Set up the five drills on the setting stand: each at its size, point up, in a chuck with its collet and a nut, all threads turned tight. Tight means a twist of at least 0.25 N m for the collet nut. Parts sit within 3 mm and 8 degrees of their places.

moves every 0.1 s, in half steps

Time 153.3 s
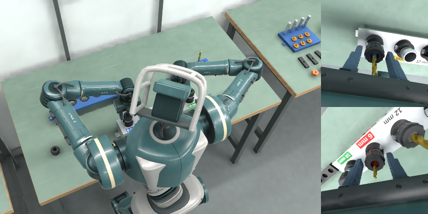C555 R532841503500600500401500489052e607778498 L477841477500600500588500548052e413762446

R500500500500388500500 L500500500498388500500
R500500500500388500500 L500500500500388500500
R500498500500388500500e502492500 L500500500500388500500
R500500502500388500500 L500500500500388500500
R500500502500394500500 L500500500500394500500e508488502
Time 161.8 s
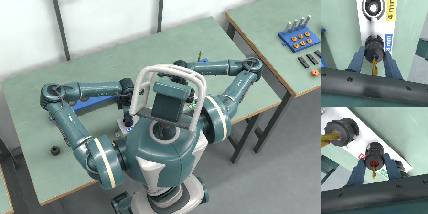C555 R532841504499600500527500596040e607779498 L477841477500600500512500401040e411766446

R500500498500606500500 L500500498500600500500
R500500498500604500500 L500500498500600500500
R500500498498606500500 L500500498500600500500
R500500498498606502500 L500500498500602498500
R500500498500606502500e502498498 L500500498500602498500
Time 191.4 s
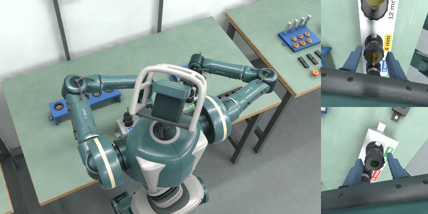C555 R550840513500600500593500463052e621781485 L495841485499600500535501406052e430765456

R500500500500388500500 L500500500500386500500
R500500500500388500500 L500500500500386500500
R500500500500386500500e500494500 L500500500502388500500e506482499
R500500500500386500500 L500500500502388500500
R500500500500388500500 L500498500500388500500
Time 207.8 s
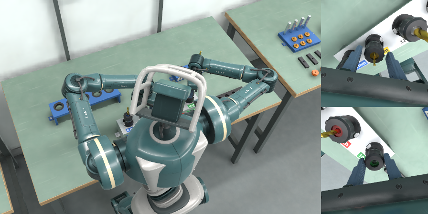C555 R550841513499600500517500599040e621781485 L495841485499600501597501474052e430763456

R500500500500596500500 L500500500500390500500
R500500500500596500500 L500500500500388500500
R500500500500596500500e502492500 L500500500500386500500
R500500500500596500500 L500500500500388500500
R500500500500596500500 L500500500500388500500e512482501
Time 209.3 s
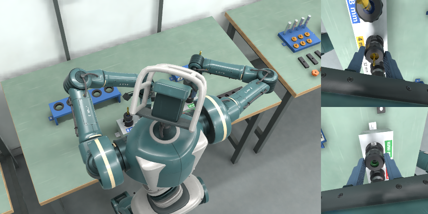C555 R551841513500600500554500416040e621781485 L495841485499600501488499599040e434755456

hold
R498500500500500502510
R498500500500500502508
R500500500
hold
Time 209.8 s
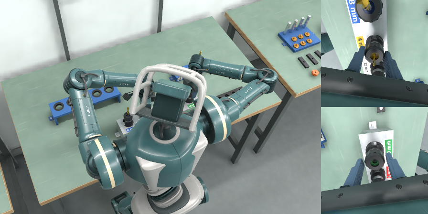C555 R550841513499600500554501416048e621781485 L495841485499600501488499599040e434755456

R500498500500496500506 L500500498500508500500
R500490500500488500500 L500500498498546500500
R500480500500478500500 L500500498498588500500
R500470500500472498500 L500500498500610500500
R501464504500472498473 L500500498500614500500
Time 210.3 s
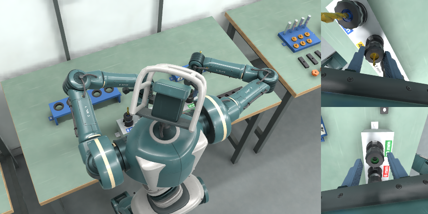C555 R550837513500600500565500424054e621780485 L495841485499600501540500592040e433758456

R506458528500472500500 L500500498498614500500
R514458556500472500500 L500500498498614500500
R521470580500472500500 L500500498500614500500
R524486593500474500500e483492521 L500500498500614500500
R525496600500474500500e476496525 L500500500498614500500
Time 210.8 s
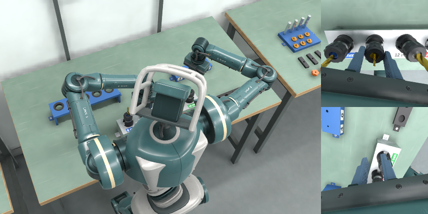C555 R554829529499600500582501443027e618779488 L495841485499600501599501512040e431762456

R525502602500472498500 L500500500498614500500e500510502
R525506602500472498500 L500500500500614500500
R527504602502472498500 L500500498500614500500
R527504602502472500500 L500500500500612500500
R527504602502472498500 L502500498500612500500
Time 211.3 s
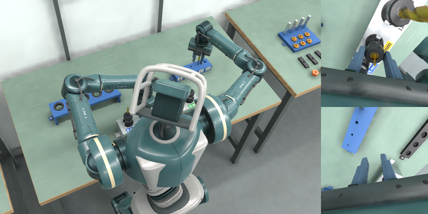C555 R561829556499600499594501466027e608779497 L495841485499600501560501420040e430765456

R527508602502472498500 L502500500500612500500
R525514598500472498500 L502500500500614500500
R523520581500472498500 L500500500500614500500
R516524559502474498500 L500500498500606500500
R509516533502484498500 L500500498500566500500
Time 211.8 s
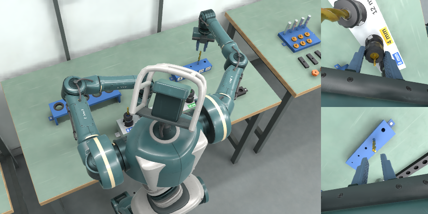C555 R566833578499600498600501491027e590780507 L495841485499600501463501407040e429768456

L502500498500524500500
hold
hold
hold
hold
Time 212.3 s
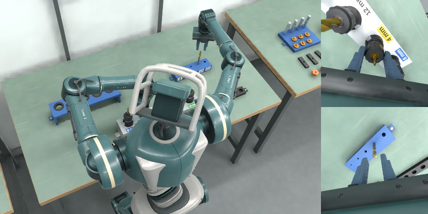C555 R567834579500600499600500494027e589780508 L495841485499600501453500412040e429768456

R502516500502500502500 L500500498498546500500
R502530498 L500500498498592500500
R500534498500500502500 L500500498498612500500e500502500
R498528498 L502500498500612500500
R500520500 L502500498500612500500
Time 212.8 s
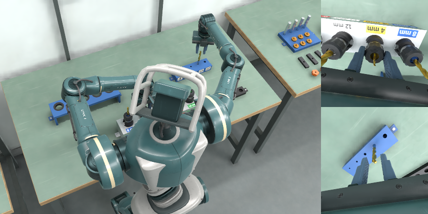C555 R567840579498600499600502494027e589783507 L495841485499600501403500476040e429769456

R500516500500500500473 L500500498498612500500
R500510500 L500500498498614500500
R500506500 L500500498500606500500
L500500498500566500500
L500500498500524500500
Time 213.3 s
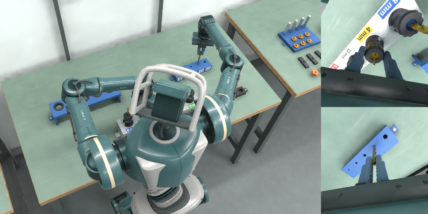C555 R567842579498600499600502493009e589784507 L495841485499600501416499554040e428770456

hold
hold
L500500498498546500500
L500500498498584500500
L500500498498564500500
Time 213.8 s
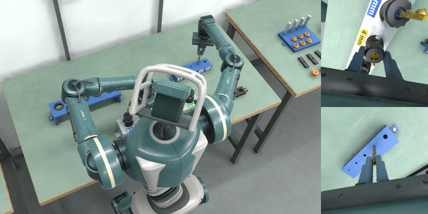C555 R567842579498600499600502493009e589784507 L495841485499600501442499581040e428771456

L502500498500524500512
hold
hold
L498500502
hold
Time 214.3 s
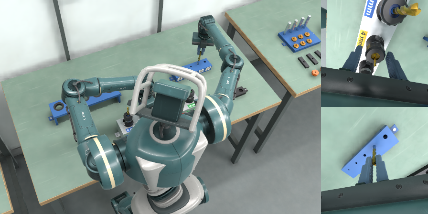C555 R567842579498600499600502494009e589784507 L495841485499600501446499584052e428771456

hold
hold
L500500500500456500500
L500500500500412500500e504490501
L500500500500394500500
L500500502500392500500
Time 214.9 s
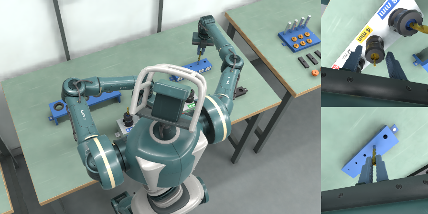C555 R567842579498600499600502493009e589784507 L495841485499600501411499546052e428770456

L500500500500392500500
L500500500500392500500
L502500500500392500500
L502500500500392500500
L500500500500392500500e504492501
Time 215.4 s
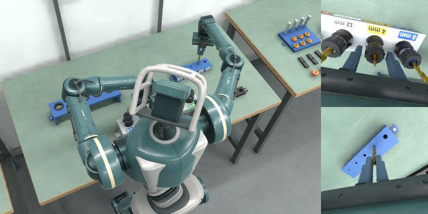C555 R567842579498600499600502493009e589784507 L495841485499600500413499450052e429769456

L500502500500394498500
L500500500500394498500
L500500500500392500500
L500500502500392502500e506488501
L500500500500392500500
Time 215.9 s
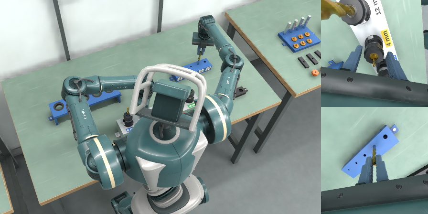C555 R567842579498600499600502493009e589784507 L495841485499600500494500400052e429767456

L500500500500392500500
L500500500500392500500
L500500500500392500500
L500500500500392500500e504486499
L500500500500392500500
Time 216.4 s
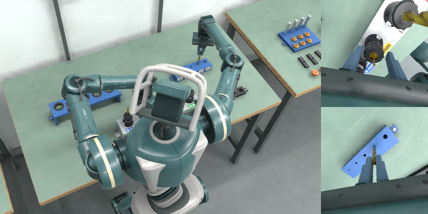C555 R567842579498600499600502493009e589784507 L495841485500600500581500441052e430765456

L500500500500392500500
L500500500500392500500
L500500502500392502500
L500500500500392502500
L500500500500392500500
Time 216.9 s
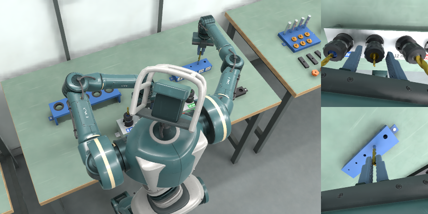C555 R567842579498600499600502493009e589784507 L495841485499600500593501536052e431762456

L500500500500394500500
L500500500500400500500e508482500
L500500500500436500500
hold
hold
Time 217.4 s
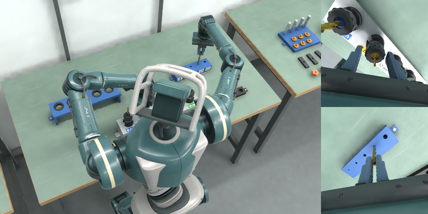C555 R567842579498600499600502493009e589784507 L495841485499600500550500587052e432759456

L500500500500500500480
hold
hold
hold
hold
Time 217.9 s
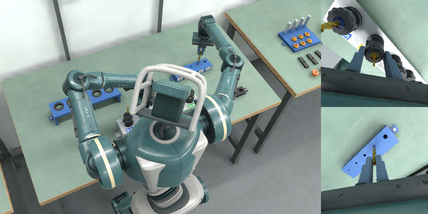C555 R567842579498600499600502493009e589784507 L495841485500600500549500587040e432759456

hold
L500500500500544500490
L500500500500588500500
L500500500500606500500
L500500500500606500500
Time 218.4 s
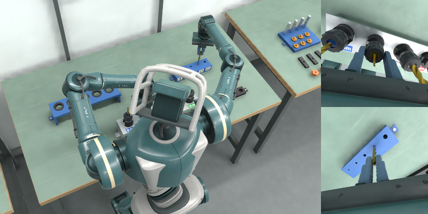C555 R567842579498600499600502493009e589784507 L495841485499600500590501543040e431761456

L500500500500606500500
L500500500500608500500
L502500500500608498500
L502500500500606498500
L502500500500606498500
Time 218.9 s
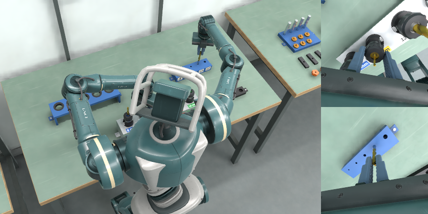C555 R567842579498600499600502493009e589784507 L495841485499600501586501448040e430764456

L502500500498608500500
L502500500498608500500
L502500500498606498500e498504500
L502500498498606498500
L502500498500608500500
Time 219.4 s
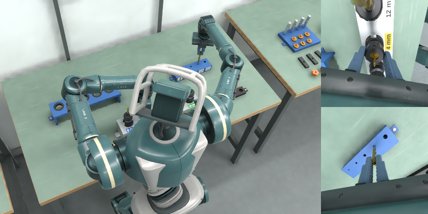C555 R567842579498600499600502493009e589784507 L495842485499600501504501400040e429766456

L502500498498608500500
L502500498498606500500
L502500498498606500500
L502500498498608500500
L500500498498608500500
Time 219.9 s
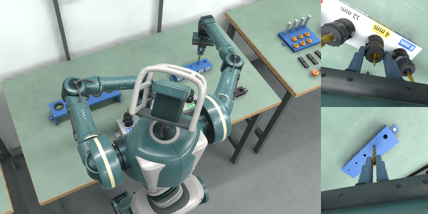C555 R567842579498600499600502493009e589784507 L495842486500600501419500442040e429769456

L501500496498606500500
L501500496498606502500
L501500496498608502500
L500500498498608502500e500500500
L501500496498600500500
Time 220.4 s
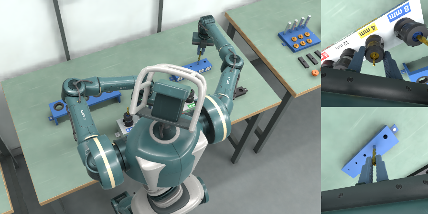C555 R567842579498600499600502493009e589784507 L495842486500600501406499535040e428770456

L501500496498564500500
hold
L500500498500510500500
hold
hold
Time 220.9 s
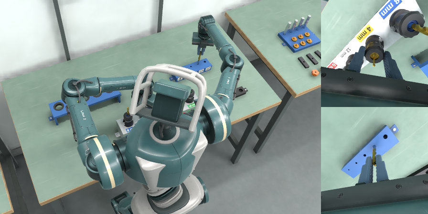C555 R567842579498600499600502493009e589784507 L495842486500600501414500550040e428771456

L500500498500506500510
L500500498500506500508
hold
hold
R500498500 L500498500500500500506
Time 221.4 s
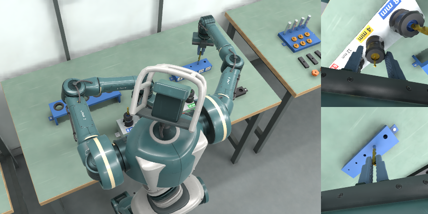C555 R567842579498600499600502493009e589784507 L495842485500600501415500553048e428770456

R500486500 L500480500
R500468500500498500500 L500458500
R500448500500484500500 L498436500
R499438496500470500500 L498424500
R492440470500462500500 L494428499
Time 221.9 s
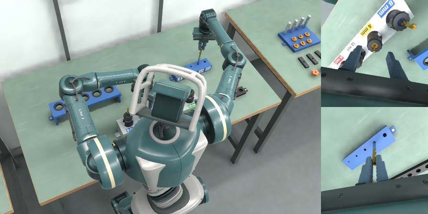C555 R567831578498600499600502508009e590780507 L495827485500600501415500552054e427764455

R484446441500460500500 L489438495
R479452420500460502500 L485440493
R475456408500460502500 L485438493
R475460402498460500500 L485446493500500502500
R475460400498462500500 L489458493
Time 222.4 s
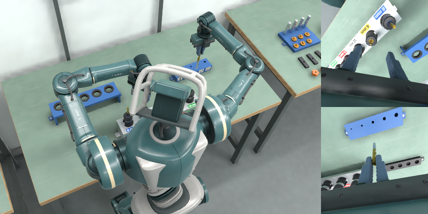C555 R561819556499600500590501544009e607777498 L491812483499600501415499552054e424756451

R473462402498462502500 L495476497e497482493
R473462402498460502500 L498492500
R475460402498460500500
R475462400498460500500
R473464400498460500500
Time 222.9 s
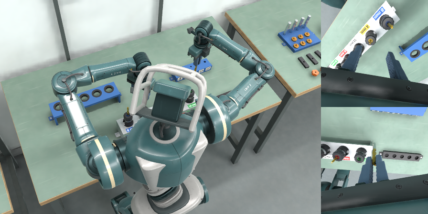C555 R555809529500600501568500574009e616775491 L491810483499600500415499552054e423754451

R475468402498460500500
R477482417498460502500
R484498435498464502500
R490502463498478500500
R497502487498492500500
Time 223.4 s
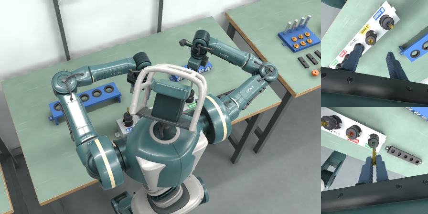C555 R551806513500600500544500590009e618774488 L491810483499600500415499552054e423754451

hold
hold
R498506498
R497512495500500498500
R499520496
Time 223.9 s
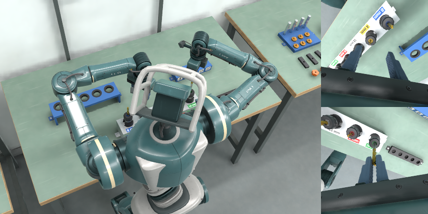C555 R550808512501600500544500590009e618774488 L491810483499600500415499552054e423754451

R501524496
R502520498
R500514500
hold
hold
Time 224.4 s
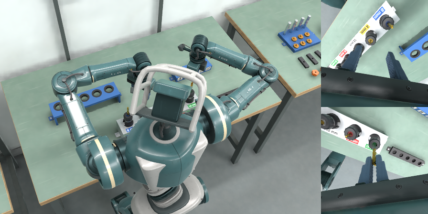C555 R550812512501600500544500590009e619775487 L491810483499600500415499552054e423754451

hold
R500514500
R500530500
R500546498
R500552498
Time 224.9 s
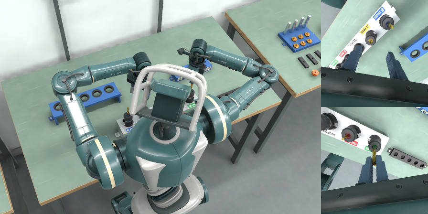C555 R550819512501600500544500590009e619777487 L491810483499600500415499552054e423754451

R500538498
R500518500498500500518
hold
hold
hold
